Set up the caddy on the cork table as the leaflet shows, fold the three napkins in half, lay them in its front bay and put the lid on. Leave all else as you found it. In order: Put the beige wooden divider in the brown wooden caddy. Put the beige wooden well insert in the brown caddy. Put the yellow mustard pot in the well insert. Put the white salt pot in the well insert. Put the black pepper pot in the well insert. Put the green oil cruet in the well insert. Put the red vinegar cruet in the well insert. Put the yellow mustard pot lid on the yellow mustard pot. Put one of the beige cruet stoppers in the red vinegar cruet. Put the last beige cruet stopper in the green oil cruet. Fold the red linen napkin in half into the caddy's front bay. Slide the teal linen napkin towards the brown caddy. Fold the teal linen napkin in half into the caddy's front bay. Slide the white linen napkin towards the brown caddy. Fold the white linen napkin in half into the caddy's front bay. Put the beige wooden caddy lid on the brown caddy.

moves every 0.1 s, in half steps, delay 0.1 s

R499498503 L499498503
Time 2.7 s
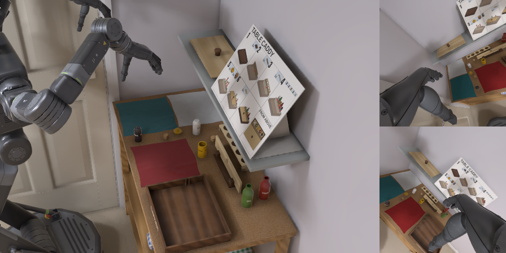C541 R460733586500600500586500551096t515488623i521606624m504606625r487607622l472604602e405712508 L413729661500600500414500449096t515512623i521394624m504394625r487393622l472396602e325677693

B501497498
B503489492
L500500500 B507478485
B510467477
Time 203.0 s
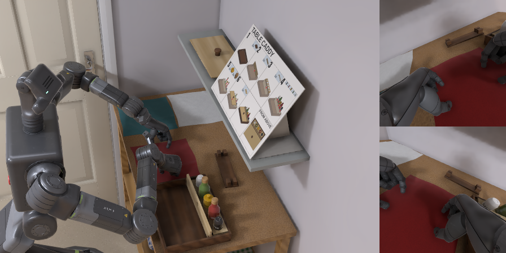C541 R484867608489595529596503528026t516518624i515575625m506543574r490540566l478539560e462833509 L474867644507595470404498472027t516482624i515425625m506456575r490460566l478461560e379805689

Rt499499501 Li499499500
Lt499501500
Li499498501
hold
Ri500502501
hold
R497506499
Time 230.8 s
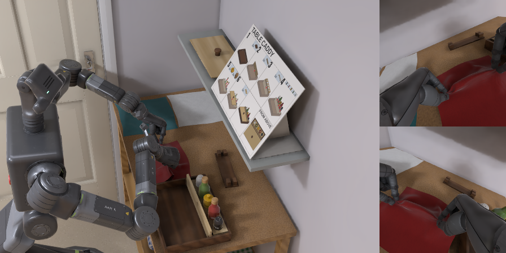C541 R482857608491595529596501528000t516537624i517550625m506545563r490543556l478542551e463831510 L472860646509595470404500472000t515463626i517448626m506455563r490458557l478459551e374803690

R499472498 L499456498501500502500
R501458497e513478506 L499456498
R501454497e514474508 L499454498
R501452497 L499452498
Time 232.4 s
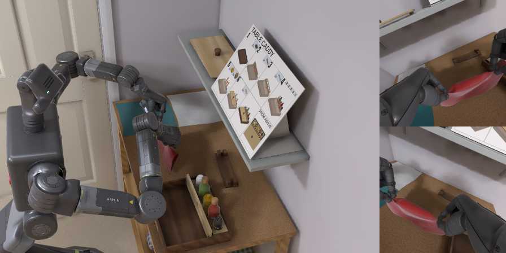C541 R483829608491595529596501528000t516537624i517550625m506545563r490543556l478542551e469817515 L472829646508595471404500472000t515463626i517448626m506455563r490457556l478458551e375793691

hold
hold
R499498498
L499498498
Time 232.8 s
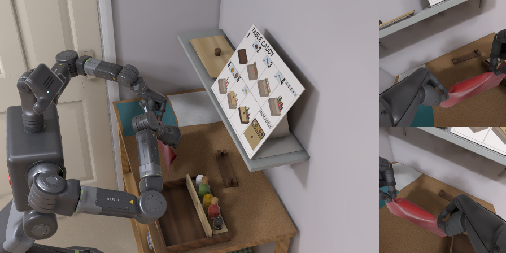C541 R483829608491595530596500528000t516537624i517550625m506545563r490543556l478542551e469817515 L472829646508595470404500472000t515463626i517448626m506455563r490457556l478458551e375793691

hold
hold
hold
hold
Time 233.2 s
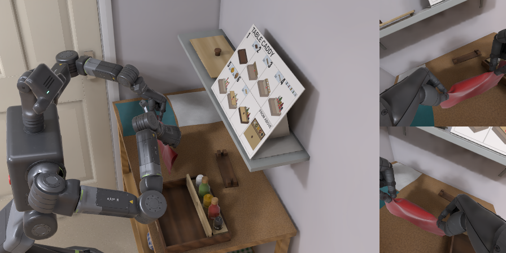C541 R483829608491595530596500528000t516537624i517550625m506545563r490543556l478542551e469817515 L472829646508595470404500472000t515463626i517448626m506455563r490457556l478458551e375793691

hold
R500490486 L500490486
R502482473 L503482470
R507474454 L507474454
R510474440 L511474442
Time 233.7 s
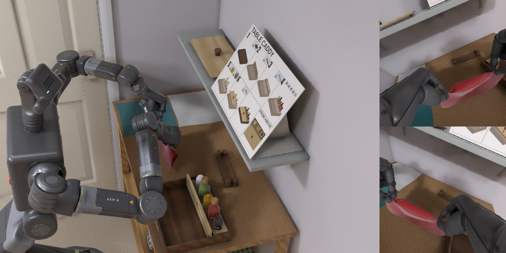C541 R483827605491595530596500528000t516537624i517550625m506545563r490543556l478542551e470816512 L472827643508595470404500472000t515463626i517448626m506455563r490457556l478458551e378793691

R514480432 L514478435
R516488431 L516486431
R519494432 L518492430
R521496431 L520496429
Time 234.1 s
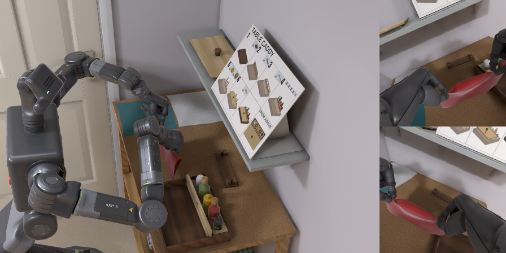C541 R486824593492595530596500528000t516537624i517550625m506545563r490543556l478542551e470817500 L475824631508595470404500472000t515463626i517448626m506455563r490457556l478458551e389793688

R521498431e494498433 L521498428
R520498429 L522498430
R520498429 L521498431
R520498429 L520498429
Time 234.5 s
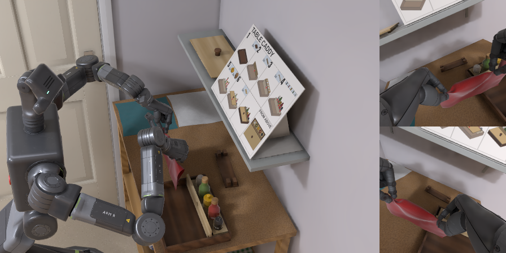C541 R491824580491595530596500528000t516537624i517550625m506545563r490543556l478542551e469817487 L480824618508595470404500472000t515463626i517448626m506455563r490457556l478458551e401794682

R521498431 L520498429
R522498430 L521498431
R521498431 L521498431
R521498431 L519498432
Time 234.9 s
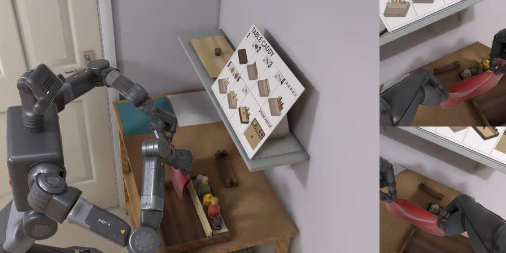C541 R495824568491595530596500528000t516537624i517550625m506545563r490543556l478542551e466817478 L484824606508595470404500472000t515463626i517448626m506455563r490457556l478458551e410795677

R521498431 L521498431
R521500431 L519498432
R521498431 L521498431
R520500433 L520498433
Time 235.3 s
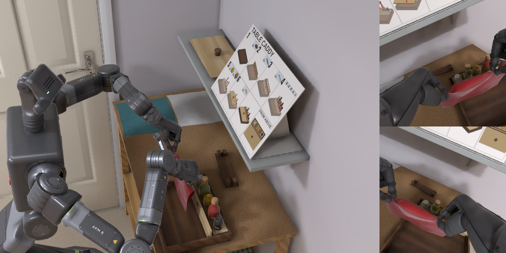C541 R499824554491595530596500528000t516537624i517550625m506545563r490543556l478542551e461816466 L488824593508595471404500472000t515463626i517448626m506455563r490457556l478458551e421795667

R522502437e470486448 L521502435
R524508440 L523506439
R527514445 L526516446
R529524456 L527526457
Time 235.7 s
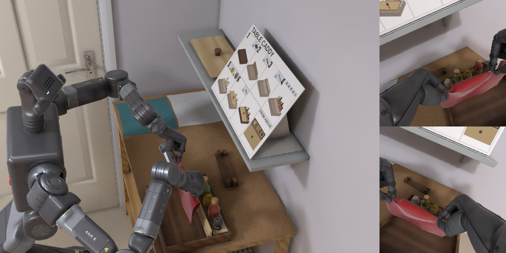C541 R505825540491595530596500528000t516537624i517550625m506545563r490543556l478542551e454814454 L494825578508595471404500472000t515463626i517448626m506455563r490457556l478458551e432795655

R524534471 L525536473
R523538484 L522538482
R514534492 L514534492
R508526497 L508526497
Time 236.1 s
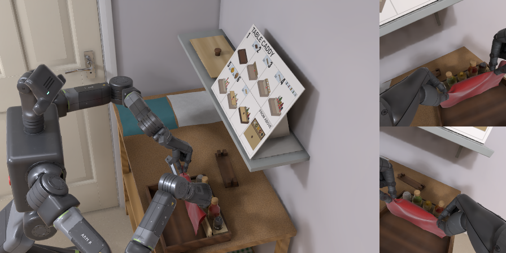C541 R510832535491595530596500528000t516537624i517550625m506545563r490543556l478542551e451815451 L499832573508595471404499472000t515463626i517448626m506455563r490457556l478458551e434798650

R502512499 L503512501
hold
hold
hold
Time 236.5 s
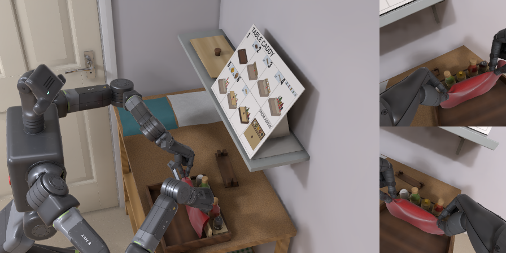C541 R511835534491595530596500528000t516537624i517550625m506545563r490543556l478542551e450816451 L500835572508595471404500472000t515463626i517448626m506455563r490457556l478458551e434799649

hold
hold
R496498505 L496498505
hold
R496496505
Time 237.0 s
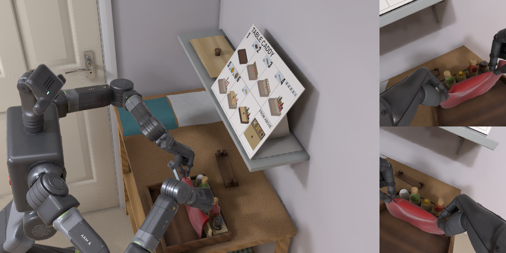C541 R511835534491595530596500528000t516537624i517550625m506545563r490543556l478542551e450816451 L500835573508595471404500472000t515463626i517448626m506455563r490457556l478458551e434799650

hold
hold
hold
hold
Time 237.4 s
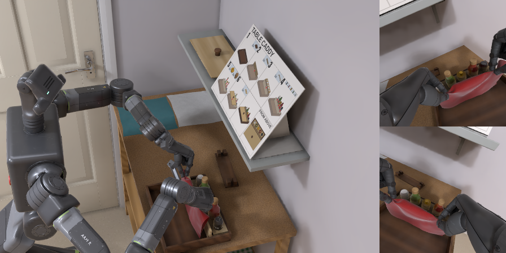C541 R511835535491595530596500528000t516537624i517550625m506545563r490543556l478542551e451816451 L500835573508595471404500472000t515463626i517448626m506455563r490457556l478458551e434799650

R504504502 L504504502
R508510505 L508510505
R508516505 L508516505
R502516503 L501516502
R491516501 L490516499
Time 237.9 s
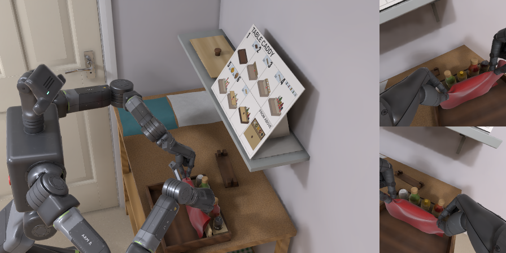C541 R512837535491595530596500528000t516537624i517550625m506545563r490543556l478542551e451817452 L501837573508595471404500472000t515463626i517448626m506455563r490457556l478458551e434801650

R479516497 L478516495
R468516494 L468516494
R463518490 L463518493
R460520489 L461520491
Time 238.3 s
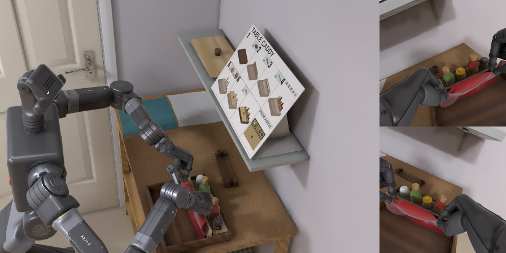C541 R508841534491595530596500528000t516537624i517550625m506545563r490543556l478542551e447818449 L497841572508595470404500472000t515463626i517448626m506455563r490457556l478458551e433803650

R459522490 L460524492
R460524492 L459524490
R461524491 L459526490
R461526491 L461526491
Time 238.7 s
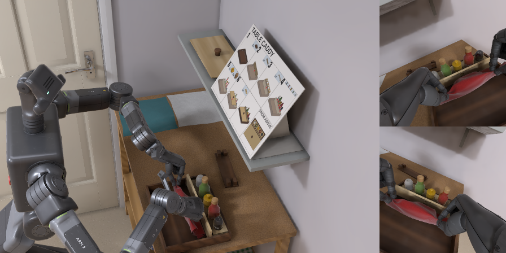C541 R501846532491595530596500528000t516537624i517550625m506545563r490543556l478542551e442818444 L490846570509595470404500472000t515463626i517448626m506455563r490457556l478458551e432806651

R461528491 L461530491
R464530492 L464530492
R467530492 L466530491
R468530494 L468530494
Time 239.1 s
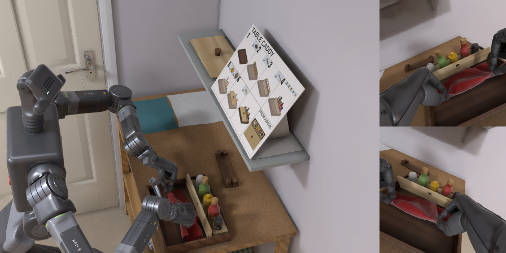C541 R494851530491595530596500528000t516537624i517550625m506545563r490543556l478542551e436817439 L483852568509595471404500472000t515463626i517448626m506455563r490457556l478458551e430810651

R468530494 L470530493
R472530494 L474530495
R478528495 L478528495
R482524497 L483522496
